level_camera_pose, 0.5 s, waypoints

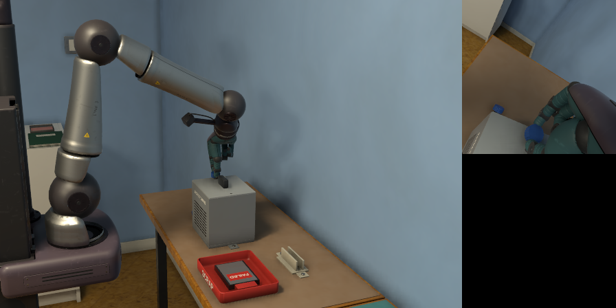R -37 491 1445, 0 100 -1, -20 1 98, 8, tips 15 30 124, 15 64 125, 7 43 66, -9 40 58, -21 39 53. Camera 1493, 0 29 96, 100 -1 0
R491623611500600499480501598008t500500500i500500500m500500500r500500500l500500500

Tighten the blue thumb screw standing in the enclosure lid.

R491623611500600499566500575000t504526490i504476491m500501497r499501499l500501499
